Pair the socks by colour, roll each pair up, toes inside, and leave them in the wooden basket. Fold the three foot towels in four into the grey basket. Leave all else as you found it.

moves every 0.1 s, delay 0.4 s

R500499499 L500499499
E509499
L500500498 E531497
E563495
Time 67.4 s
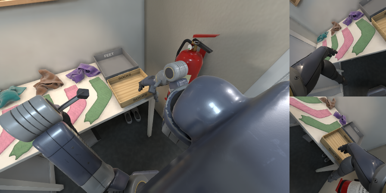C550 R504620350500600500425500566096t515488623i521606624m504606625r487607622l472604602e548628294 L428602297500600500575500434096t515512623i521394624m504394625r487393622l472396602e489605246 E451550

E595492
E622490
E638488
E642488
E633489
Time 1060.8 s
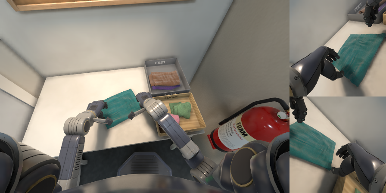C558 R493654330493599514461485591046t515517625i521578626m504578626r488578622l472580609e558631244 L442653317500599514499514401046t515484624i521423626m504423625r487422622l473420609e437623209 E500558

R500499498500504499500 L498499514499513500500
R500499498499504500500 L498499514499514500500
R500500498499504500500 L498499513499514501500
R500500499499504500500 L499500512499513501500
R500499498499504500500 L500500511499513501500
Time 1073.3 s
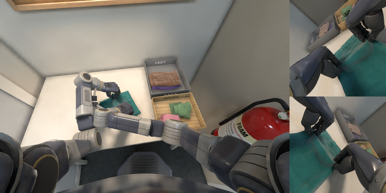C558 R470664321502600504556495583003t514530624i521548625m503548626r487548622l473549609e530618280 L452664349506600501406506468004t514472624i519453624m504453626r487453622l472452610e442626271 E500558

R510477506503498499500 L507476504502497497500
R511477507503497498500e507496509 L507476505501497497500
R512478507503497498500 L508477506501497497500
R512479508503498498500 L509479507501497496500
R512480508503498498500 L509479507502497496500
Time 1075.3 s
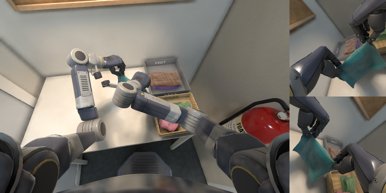C558 R493622342510596528531471590003t515531624i521548625m505549626r487547622l473549609e550615290 L468622364525595516421530447004t513472624i519453624m504452626r487453622l472452610e446621281 E500558

hold
hold
hold
hold
hold
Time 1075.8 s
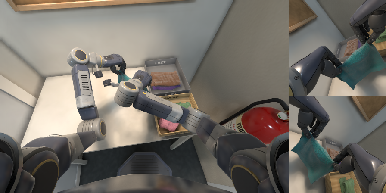C558 R494622343510595529531469590003t515531624i521548625m505549626r487547622l473549609e551615290 L469621364526595517422531446004t513472624i519453624m504452626r487453622l472452610e446621281 E500558

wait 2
Re497506494
R500499499e492511486
Re490512483
Re490511482
Re490511483
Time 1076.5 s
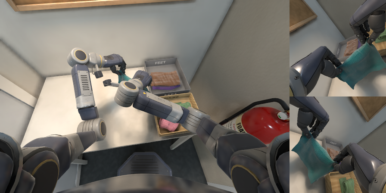C558 R494622343510595529531469590003t515531624i521548625m505549626r487547622l473549609e551615290 L469622364526595517422531446004t513472624i519453624m504452626r487453622l472452610e446621281 E500558

hold
hold
hold
hold
hold
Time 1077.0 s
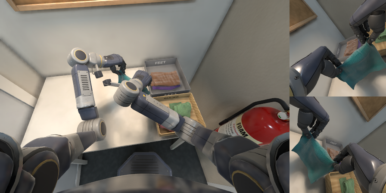C558 R494622343510595529531470590003t515531624i521548625m505549626r487547622l473549609e545620282 L469621365526595517422531446004t513472624i519453624m504452626r487453622l472452610e446621281 E500558

R506497501501498500500 L504497501501498500500
R512496505502497500500 L509495503501497499500
R518494509503496500500 L514494505502496498500
R523493512504494500500 L517493507503494498500
R525492515504493500500 L519492509503493497500
R525492516504493499500 L520492510503493497500
R525493517505493499500 L519493510504493497500
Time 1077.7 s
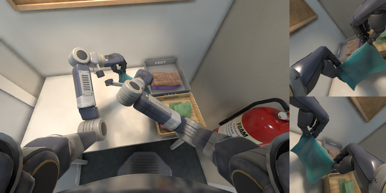C558 R497621344509595531528468590003t515531624i521548625m505549626r487547622l473549609e547621280 L470621365526595518423532445004t513472624i519453624m504452626r487453622l472452610e447621281 E500558

R525494518505493500500 L519493511504492497500
R524493518505493500500 L518493511503492497500
R523494519505493499500 L518493511504493497500
R523495520505492499500 L518495511504493497500
R522496520504492500500 L517496512503492497500
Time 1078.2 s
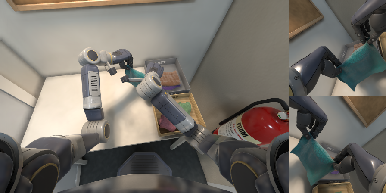C558 R509617353506592538517461591003t515531624i521548625m505549626r487547622l473549609e556625274 L480617371528592527432539438004t513472624i519453624m504452626r487453622l472452610e450621279 E500558

R522496520504493500500 L517496512503492497500
R521497520505493500500 L517496512504493497500
R520498521505493500500 L516497512504493497500
R520498521505493500500 L516498513504493497500
R519499522505493500500 L516499513504492497500
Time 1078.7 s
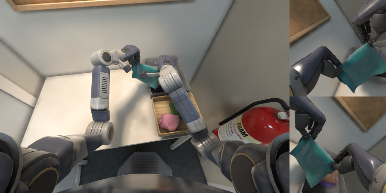C558 R521614365500589546504454589002t515531624i521548625m505549626r487547622l473549609e562626268 L490614379529589536444546431004t512472624i519453624m504452626r487453622l472452610e455621279 E500558

R518500522504492500500 L516500513504492498500t505481495
R519500524504492500500 L516500514504492498500
R520500525504492501500 L517500515504492498500
R519501526504492502500 L517500515504492498500
R518501527504492501500 L516500516504492499500
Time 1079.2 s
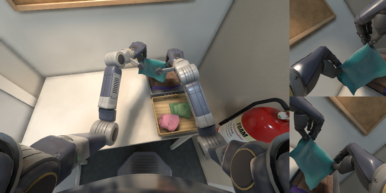C558 R532613377494584553492446584002t516531624i521549625m505549627r487547622l473549609e567625268 L499613387528584546457554427004t512472624i519454624m504451627r487453622l472452610e459621279 E500558

R518501527504492501500 L516501516504492499500
R516502527504492501500e528476518 L515502516504493498500
R514503526504492501500e526473519 L512502516504493498500
R512503525504492501500e518475520 L509502516504492499500
R508503524504492501500 L506503516504492499500
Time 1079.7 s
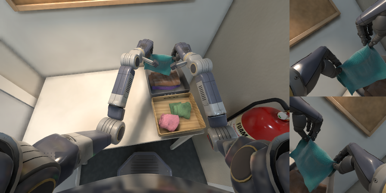C558 R541614390485581557481441579002t516531624i521549625m505549626r487547622l473549609e577619274 L508613395523581554468559426004t512471624i519454624m504451627r487453622l472452610e466618281 E500558

R504504523504493501500 L503505515503493499500
R500509520503496501500 L500510514503496499500
R497515516502498501500 L498515513502498500500
R497515512 L497516510501498500500
R497512507501499500500 L498512506
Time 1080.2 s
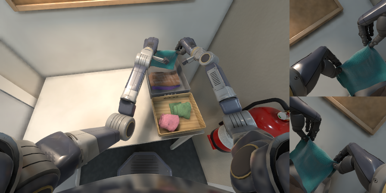C558 R549616407473576559470435570002t516531624i521549625m505549627r487547622l473549609e588607284 L515615406516576563482565427004t511471624i519454624m504451627r487453622l472452610e476612283 E500558

R498506502 L499506502501500500500
R498501499
hold
hold
hold
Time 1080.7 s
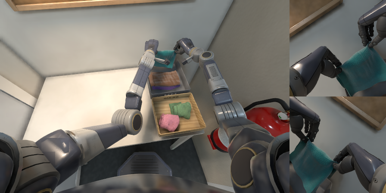C558 R549623416469573561468432566002t516531624i521549625m505549627r487547622l473549609e580606292 L515623413514574566486567428004t511471624i519454624m504451627r487453622l472452610e483605285 E500558

hold
L498499498
R498497498
hold
R499498498
